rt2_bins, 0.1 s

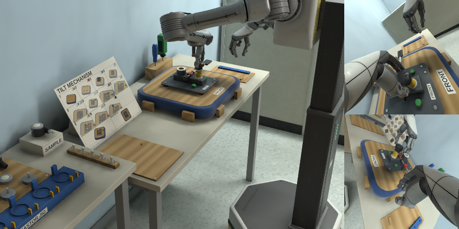R 404 -256 180, 0 1 -100, 76 65 1, 26, tips 15 29 134, 26 72 136, 7 72 135, -11 43 71. L 523 -20 190, -1 1 -100, -28 96 1, 56, tips 13 -15 134, 25 -87 136, 7 -87 136, -11 -44 71. Base. Camera -458 1999 1116, 43 -77 -48, -87 -49 0

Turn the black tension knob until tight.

0 128 128 128 128 128 128 190 128 128 128 128 128 128 128 128 128 128 128 128 128 128 128 128 128 169 118 128 128 128 128 128 128 128 128 128 128 128 128 128 128 128
